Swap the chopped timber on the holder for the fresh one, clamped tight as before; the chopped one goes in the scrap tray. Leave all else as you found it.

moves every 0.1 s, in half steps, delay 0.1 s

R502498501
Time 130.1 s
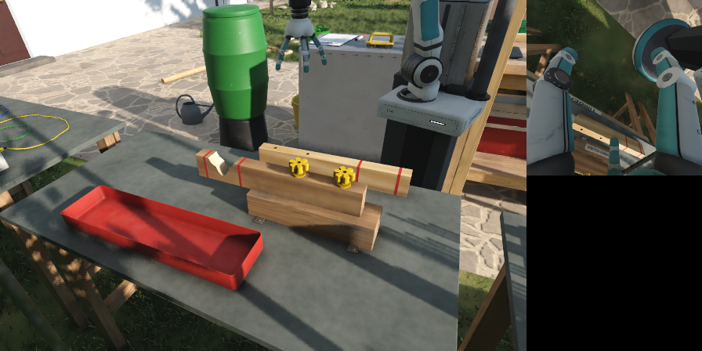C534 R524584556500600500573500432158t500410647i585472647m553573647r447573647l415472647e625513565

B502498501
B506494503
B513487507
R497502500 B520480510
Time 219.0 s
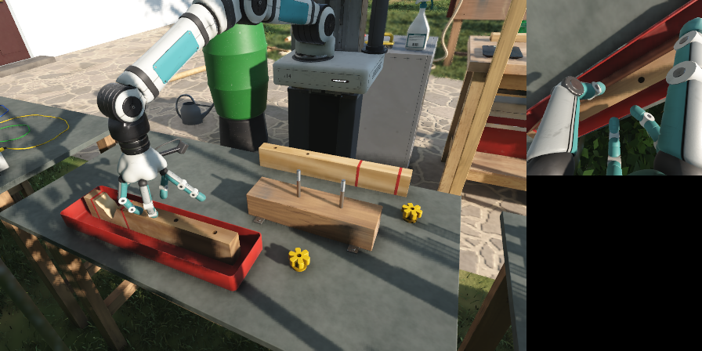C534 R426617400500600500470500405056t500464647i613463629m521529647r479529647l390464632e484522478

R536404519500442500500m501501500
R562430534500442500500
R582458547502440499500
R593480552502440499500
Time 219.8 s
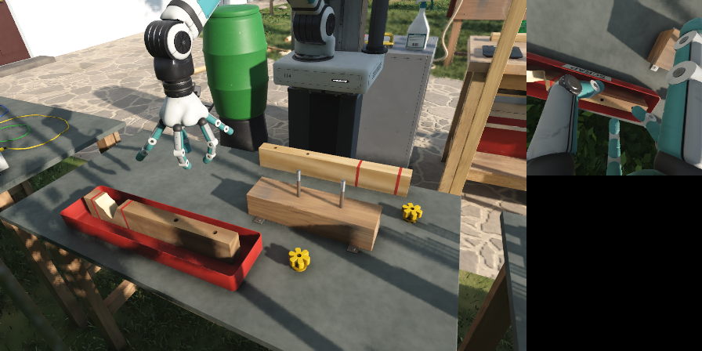C534 R453595415499600500554500416060t500462647i613463629m523531647r478531647l389464631e502487493

R597500554502442499500
R597498554502442499500
R597498554502442499500
R597498554500442500500
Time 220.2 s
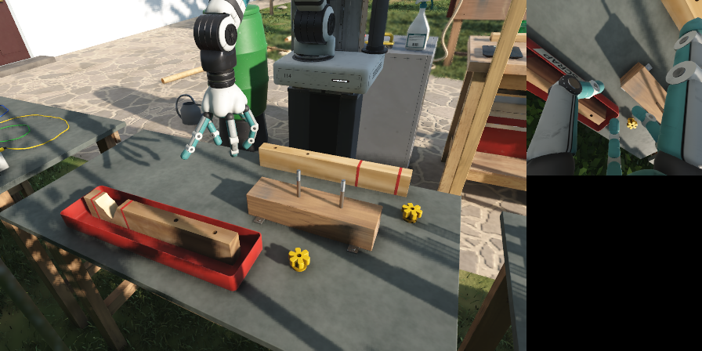C534 R474595426499600500585501447060t500462647i613463629m523531647r478531647l389464631e513476502

R596498553499442498500
R596498553501442497500
R596498553502442499500
R597498554502442499500
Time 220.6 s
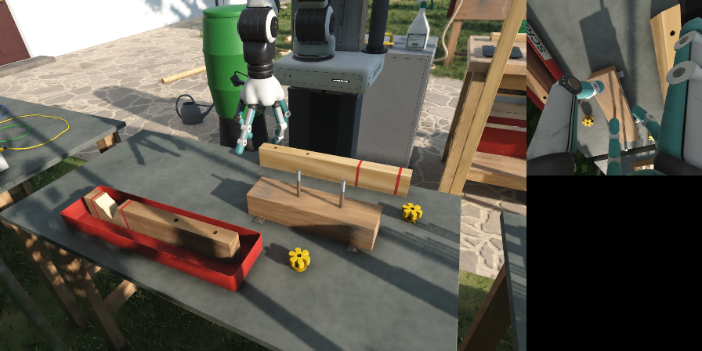C534 R495595437499600500599500488060t500462647i613463629m523531647r478531647l389464631e523469512

R597498554502442499500
R594498554499442498500
R594500554499442498500
R595502555502442499500
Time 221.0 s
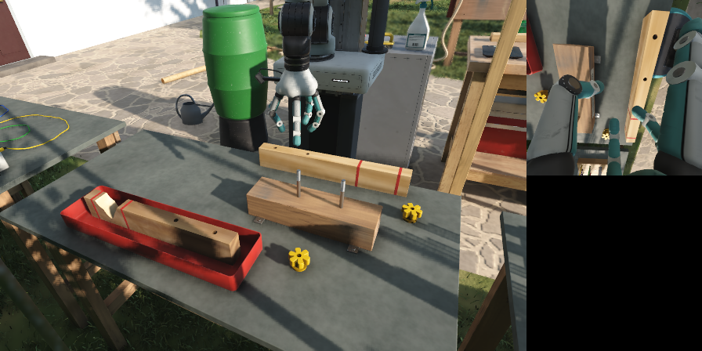C534 R516595448499600500595501531060t500462647i613463629m523531647r478531647l389464631e531465523

R589518550502442499500
R578544543501442497500
R557568533501442497500
R531584518499446498500
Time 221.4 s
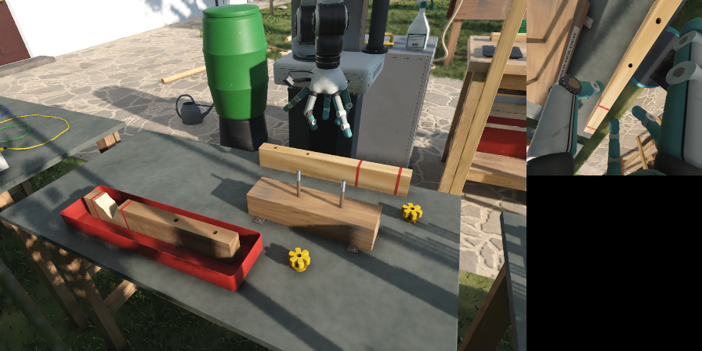C534 R535599458499600500573501568060t500462647i613463629m523531647r478531647l389464631e535463529

R512582507499454498500
R502562503500468500500
R498536501500480500500
R498514501
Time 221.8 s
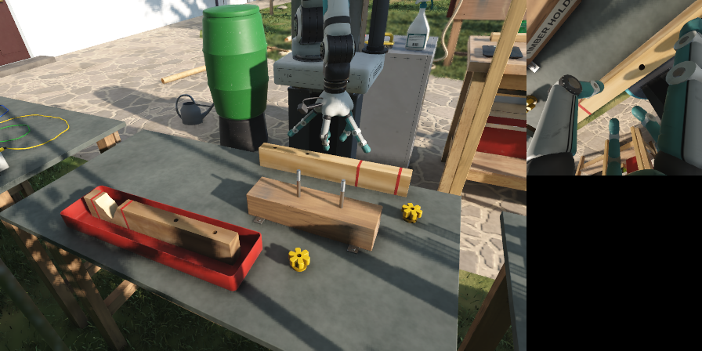C534 R540616460499600500546500589060t500462647i613463629m523531647r478531647l389464631e537467515

hold
hold
R499506503499498498500
R498514501
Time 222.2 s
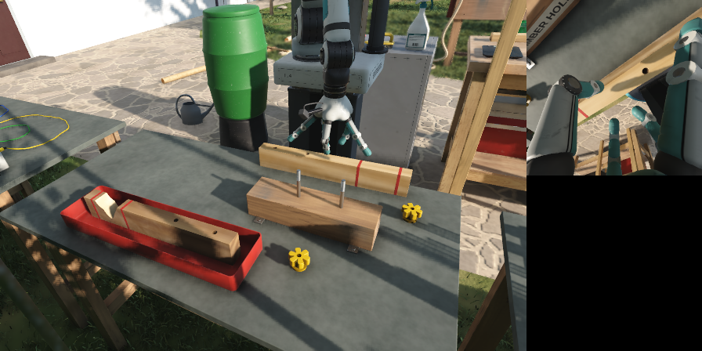C534 R540618460500600500542500591060t500462647i613463629m523531647r478531647l389464631e537468512

R500526500500498500500
R501536497500498500500
R500550500500498500500
R498556501t500502500m499498500r501499500l498499498
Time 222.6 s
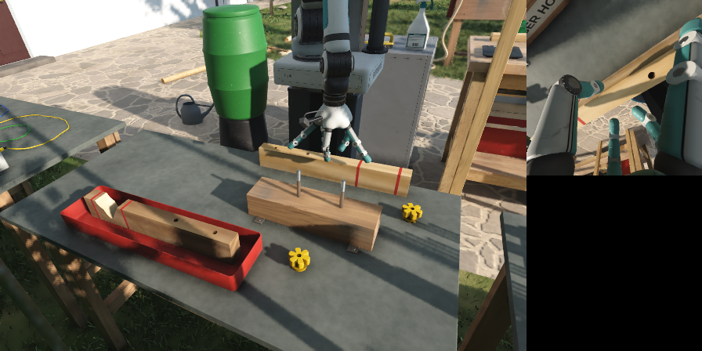C534 R540626460500600500540500591060t500462647i613463629m523531647r478531647l389464631e537472504

R499548503t500505500m497496500r503496500
R499532503
R499514503t500505500m497496500r503496500
Rt500505500m497496500r503496500
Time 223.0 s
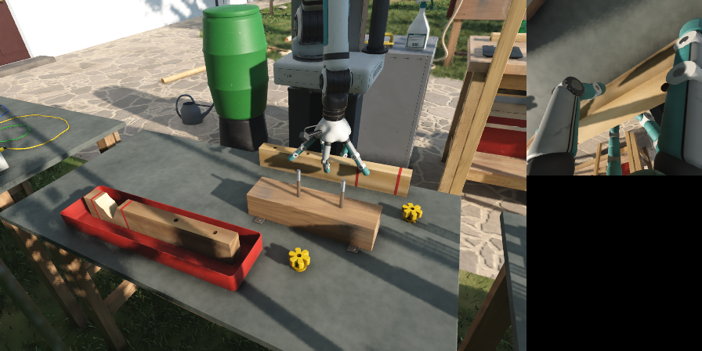C534 R540634460500600500540500592052t500466647i613463629m520528647r480528647l389464631e538476497

Rt500505500m497496500r503496500
Rt500505500m497496500r503496500
Rt500505500m500500499r503496500
R498498501t500505500m500500499r500500499
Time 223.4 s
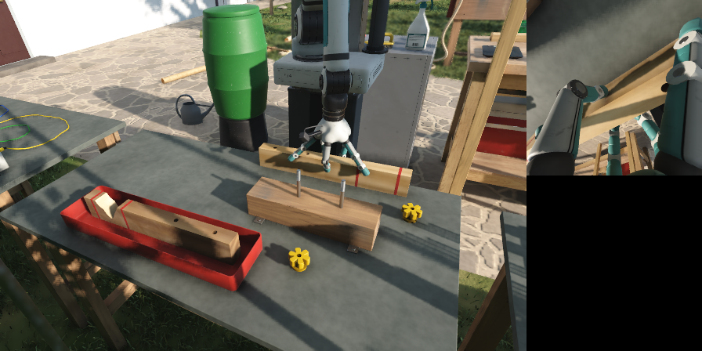C534 R540634460500600500540500592044t500472647i613463629m518525647r482525647l388464630e538476496

Rt500506497m495493497r504494497l499500499
Rt500516492i497501503m489485493r509486493l502501502
Rt500524485i494502505m484477487r515478487l505502504
Rt500526484i493503506m486477487r515478486l507502506
Rt500527484i494502505r514478487l507502505
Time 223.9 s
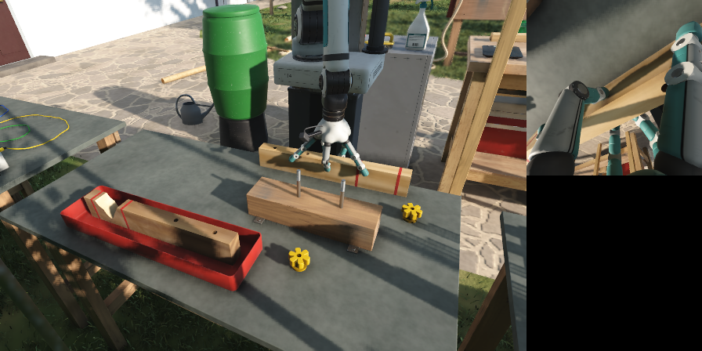C534 R540634460500600500540500592037t500474646i609464633m514523646r486523646l392465634e538476496

Ri494502505m490478488r511478487l506502505
R498494501i494502505l506502504
R498490501t500527484i494502504l506502504
R499484503
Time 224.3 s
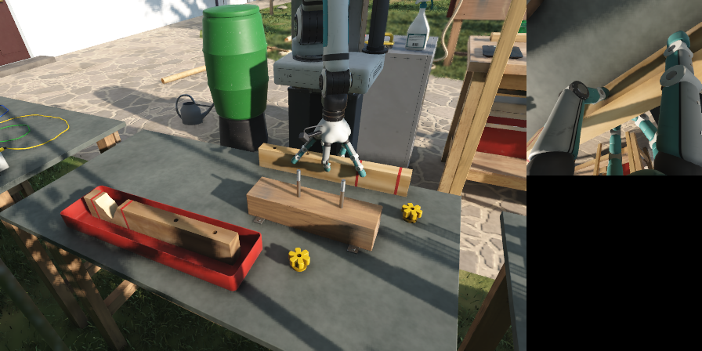C534 R540634460500600500540500591037t500474646i602467638m514523646r487523646l399467639e538476496

R500472504t500527483m491477488r509477487l505502503
R499460503i496501503l505502503
R498434501i494502503
R498412501i495502503m491477488r508476488l504502502
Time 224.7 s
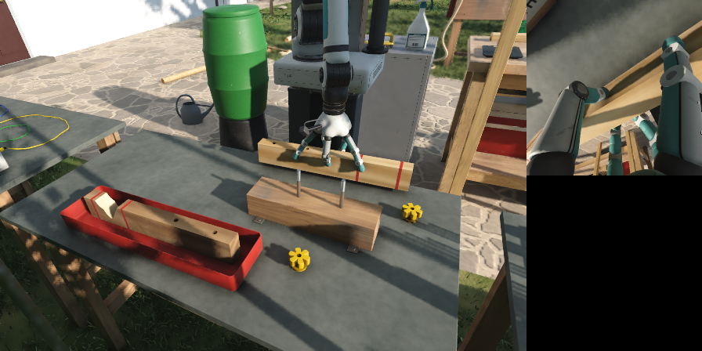C534 R540628460500600500540500592037t500474646i599468641m514523646r487523646l404468642e537473501

R498396501500508500500i499501500l504502502
R494394499500518500500i497501501m492476488r507476488
R482394488500534500500r507476487l504502502
R469402475500550500500i496502502r507475487l504502502
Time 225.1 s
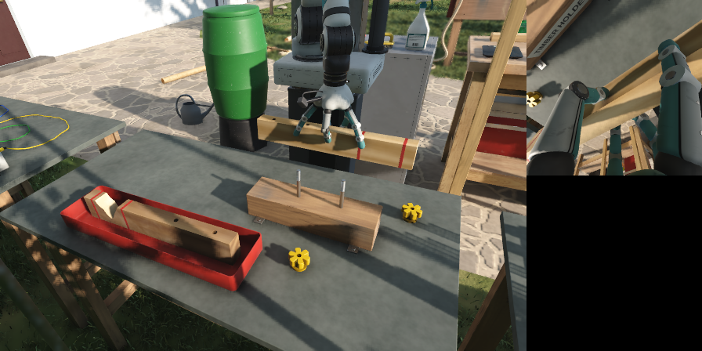C534 R539607459500600500548500587037t500474646i594469643m514523646r487523646l407469643e536465520

R451418458500566500500i496502502r506475487
R437438446502574499500
R428460437502578499500
R423478433501578502500m493476488r506475487
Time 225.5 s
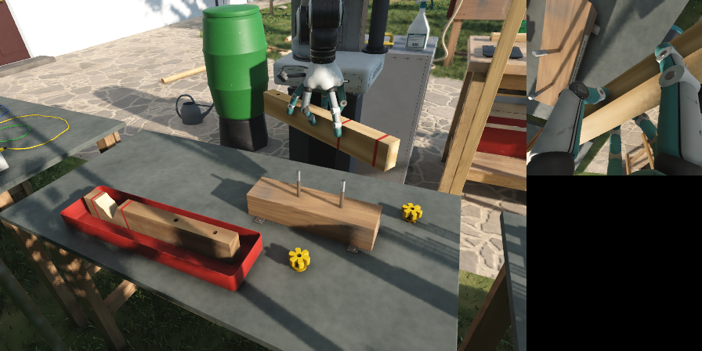C534 R528592450500600500584499554037t500474646i591470644m514523646r487523646l409469644e534463528

R423488433499578503500
R426494436498578501500
R429496441498578501500m494476488r505475487
R435496447500578500500
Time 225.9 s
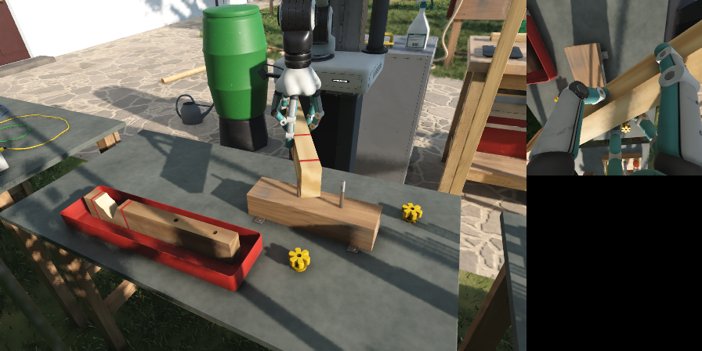C534 R512590435500600500600500498037t500474646i590470644m514523646r487523646l409469644e529466517

R446494454500580500500
R455494463498580501500m495476488r504475487
R464494473498578501500
R472494478498578501500
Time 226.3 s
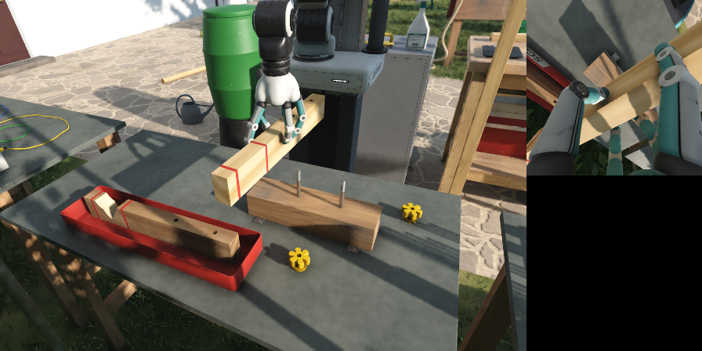C534 R501591425500600501582500443037t500474646i590470644m515523646r486523646l409469644e524471507

R481496486500578500500r503475488
R488496493500578500500
R494494499500578500500m496476489
R498494501498578501500
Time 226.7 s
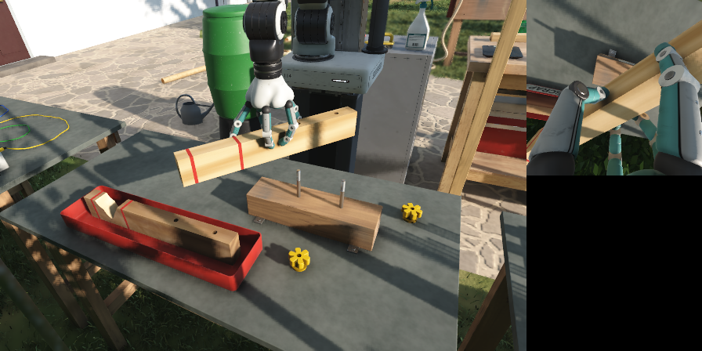C534 R498591422501600500537500407037t500474646i590469644m515523646r486523646l409469644e522473504

R498496501500580500500m497476489r502474488
R497500502500578500500
R497506502500568500500
R499510503500556500500
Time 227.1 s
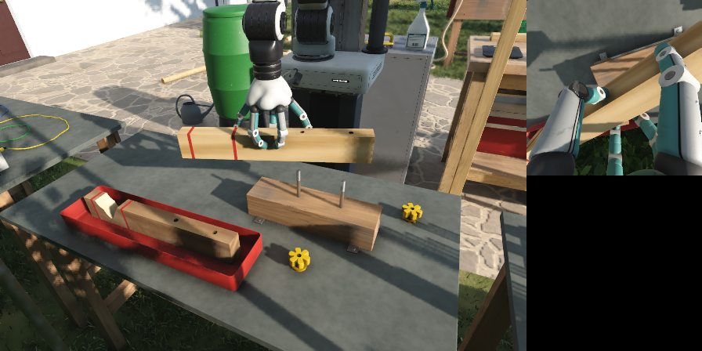C534 R497591422500600500481500402037t500474646i590469644m515523646r486522646l409469644e522473504

R499512503500540500500
R499512503500524500500m498476489r501474488
R499506503500510500500
hold
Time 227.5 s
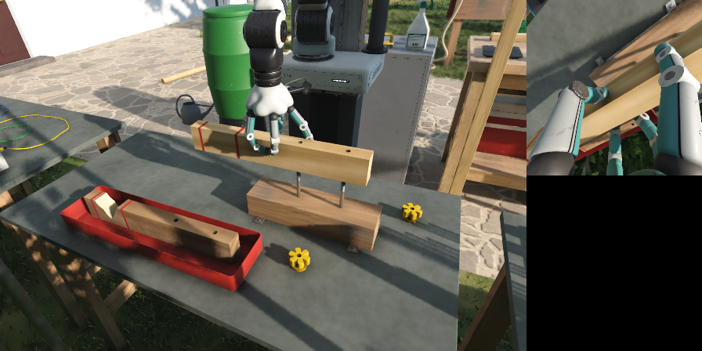C534 R497595422500600500456500410037t500474646i590470644m515523646r486522646l409469644e522474502

hold
R496496505497500499500
R494498506m499476490r500474488
R496502505498498501500
R498504504498498501500
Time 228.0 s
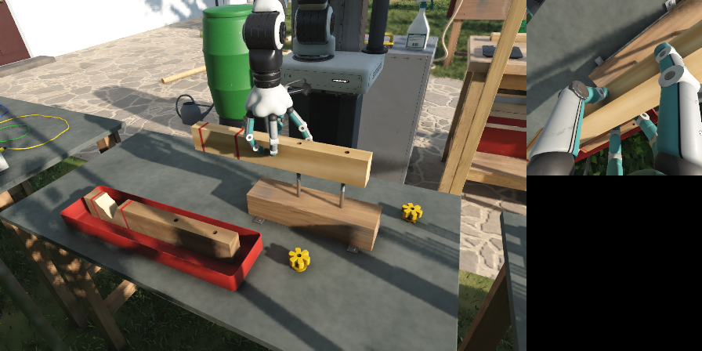C534 R497595422500600499456499410037t500474646i590469644m515522646r486522646l409469644e521474502

R499508503
R499508503
R499504503m500476490r499474489
hold
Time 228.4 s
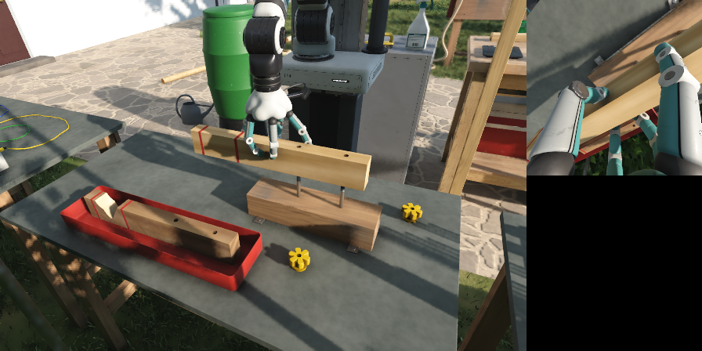C534 R497598422500600499456499410037t500474646i590469644m515522646r486522646l409469644e521475501

hold
R499508503r498473488
R499526503
R499542503
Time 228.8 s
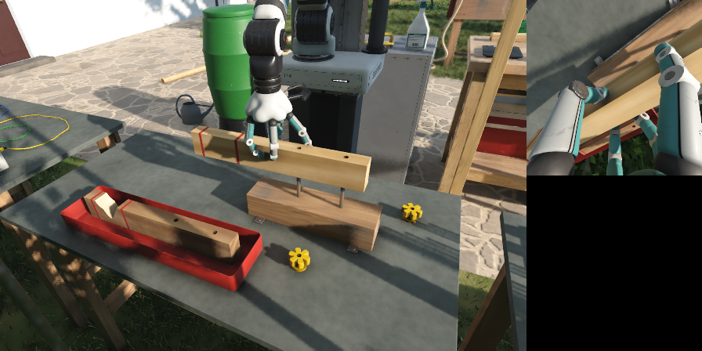C534 R497599422500600499456499410037t500474646i590469644m515522646r486522646l409469644e521475501

R499548503
R499550503
R499546503m501476490r497473488
R499536503
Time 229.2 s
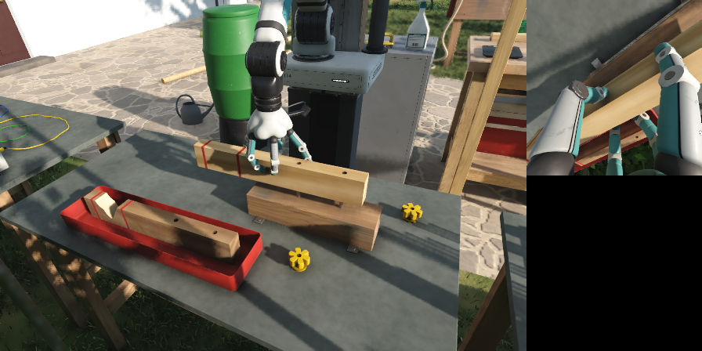C534 R497610422500600499456499410037t500474646i590469644m515522646r485522646l409469644e519479495

R499524503
hold
R499498503
Rm502476490
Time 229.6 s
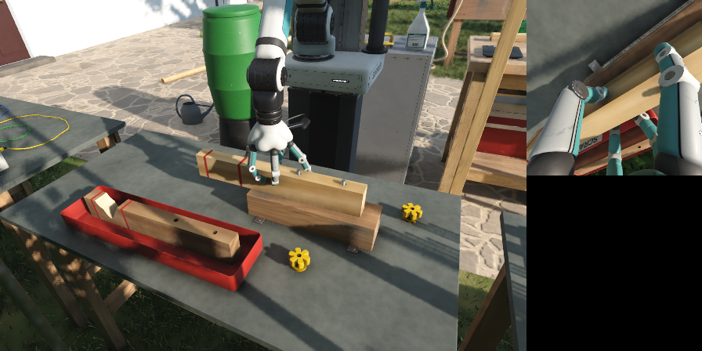C534 R497617422500600499456499410037t500474646i590469644m515522646r485522646l409468644e518481492

hold
R498500501t500522488m499483493r500480492l501502501
Rt500508496i500501500m500494498r500494498l500501500
Rt500499500i500501500m500501500r499500500l500501500
Ri500501500r499500500l500501500
Ri500501500m501500500r499500500l500501500
Rt500500499m502500500r498500500
Rt500498500m503502500r497502500
Rt500494500i505499497m505504500r495505500l495500497
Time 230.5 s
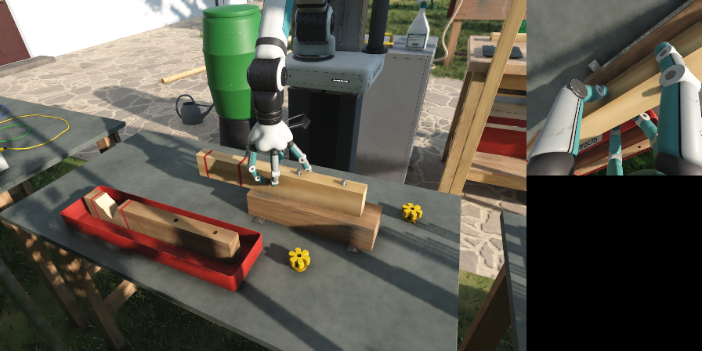C534 R497617422500600499456499410041t500471646i590469644m515524647r485524647l409468643e518482491

Rt500493501i512498494m505505500r494505500l488499494
Rt500496500i515497492m503503500r496503500l485498492
R499496503t500499500i521495485m501501500r499501500l483498489
R499484503l487498490
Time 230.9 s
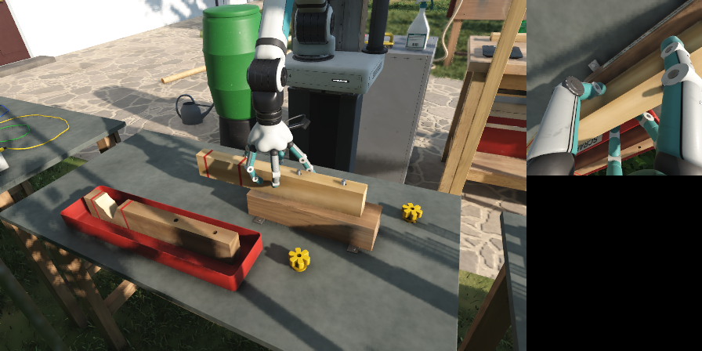C534 R497617422500600499456499410054t500465647i601467639m520528647r480528647l399466638e518482491

R499470503i507498494l491498491
R499452503l496498496
R500440504
R499446503502500499500
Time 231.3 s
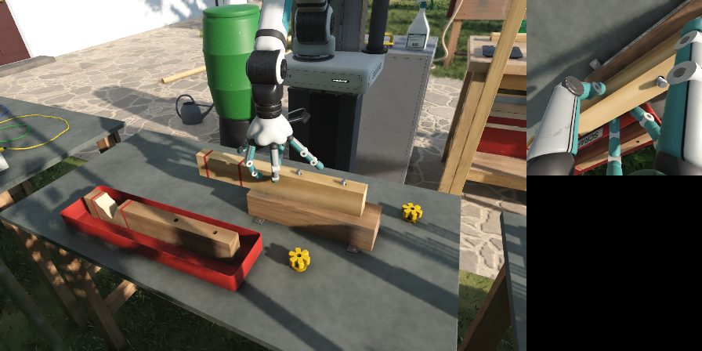C534 R497611422500600499456499410054t500465647i613463629m520528647r480528647l388464630e519479494

R499462503l500499500
R498480501502500499500
hold
hold
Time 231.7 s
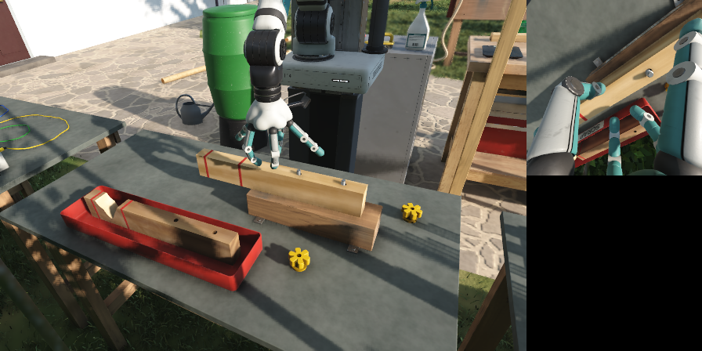C534 R497603422500600500456500410054t500465647i613464629m520528647r480528647l387463629e520477498

hold
hold
Rt500492503i496501503m505506503r495506503l503501503
Rt500478505i488504510m515520505r485520505l512504510
Rt500460503i479507514m526535502r474535502l521507514
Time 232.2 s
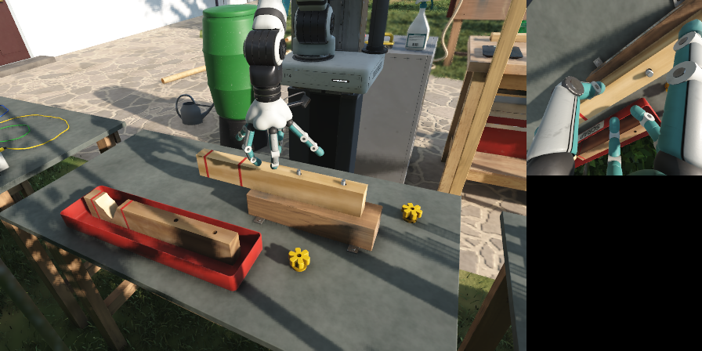C534 R497603422500600500456500410061t500461648i611464631m522531648r478531648l389463631e520477498

Rt500455498i477507514m527537498r473537498l523508514
Rt500468496m520528495r480528495l517506509
Rt500481495
Rt500491498
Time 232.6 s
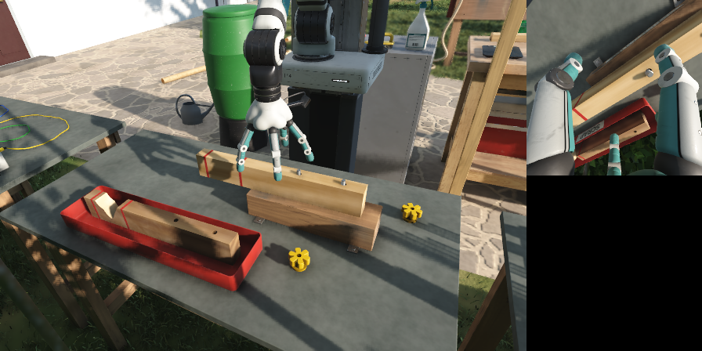C534 R497603422500600500456500410155t500415648i588471646m550569648r450570648l412471646e520477498

Rt500495499
Rt500499499
R499496503500498500500t500504500i498501500m499499500r501499500l502501500
R508488502500488500500t500507500i494502500m497496500r503496500l506502500
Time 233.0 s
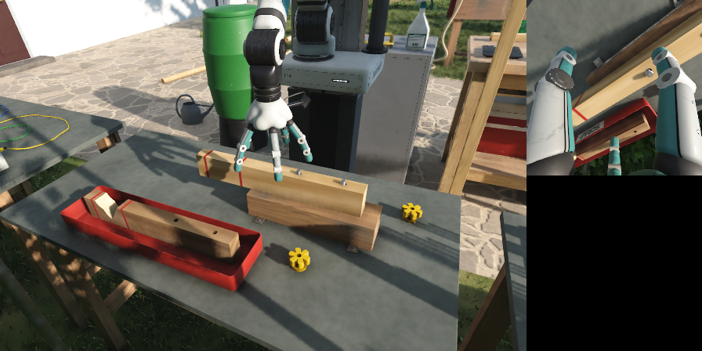C534 R497603422500600500456500410158t500409647i586472647m553573647r447573647l414472647e520477498

R525480498500474500500t500509500i492503500m495493500r505493500l508503500
R554484496500452500500t500510500i490503500m494492500r506492500l510503500
R580490491500434500500t500510500i490503500m494491500r506491500l510503500
R597496488500424500500t500508500i490503500m494491500r506491500l510503500
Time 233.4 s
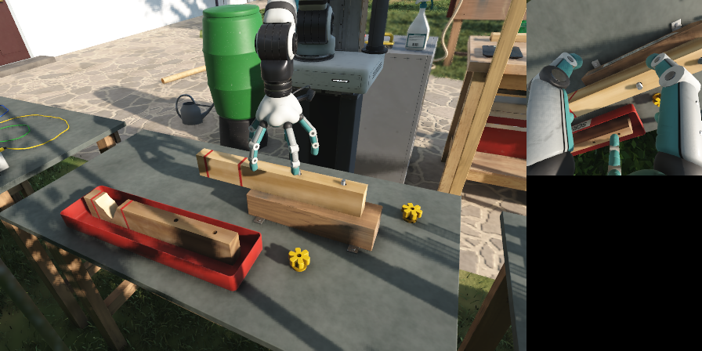C534 R505600421500600500481500402144t500420647i576475647m547565647r453565647l424475647e523475499

R604498488500418500500t500506500i490503500m494492500r506491500l510503500
R607498488500416500500t500505500i490504500m494492500r506491500l511503500
R606496487499414498500t500506500i490504500m494492500r506491500l511504500
R606498487501414497500t500507500i490504500m494491500r506491500l511504500
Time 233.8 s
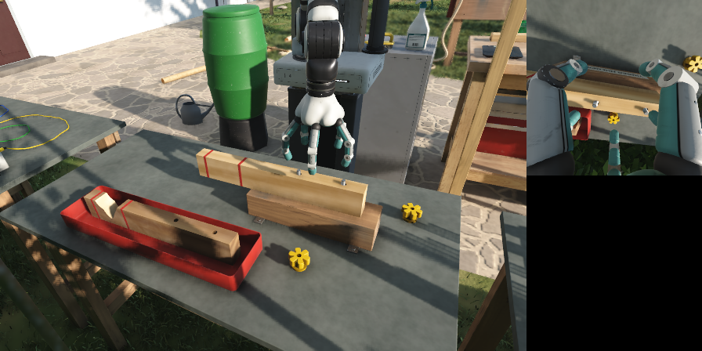C534 R527600417499600500541501409121t500429647i564479647m540555647r461554647l436479647e531475498

R604498488502416499500t500508500i489503500m494491500r506491500l511504500
R606498487500416500500t500508500i489503500m494491500r507491500l511503500
R606498487499416498500t500508500i489503500m493491500r507491500l511503500
R605502489499416498500t500509500i489504500m493491500r507491500l511504500
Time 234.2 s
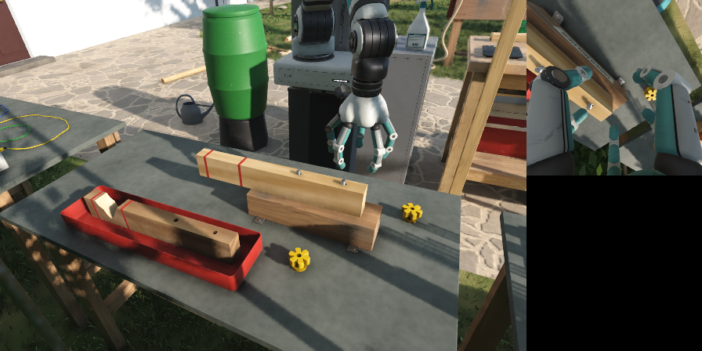C534 R550600414499600501587501451099t500438647i552483647m533545647r468544647l449483647e540477496

R604506488499414498500t500508500i489504500m493490500r507490500l511504500
R601520487499414498500t500509500i494502500m494491500r503495500l505502500
R593538490499416498500t500510500i495502500m496495500r504495500l505502500
R576562492499416498500t500511500i496501500m497497500l503501500
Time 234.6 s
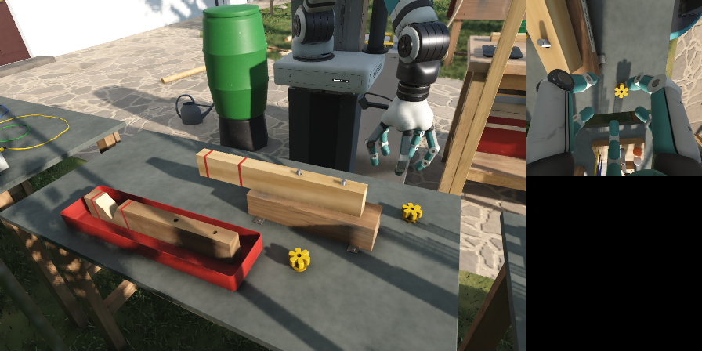C534 R572604411499600500599501513076t500448647i542487647m525534647r474535647l459487647e549481492

R558580494499416498500t500505499i498501499m498498499r502498499l502500499
R534590497500420500500t500507498i487504496m493490496r508490496l512504496
R516588499499426498500t500502500i499500500m500499500r501499500l501500500
R504568502499444498500m501500500
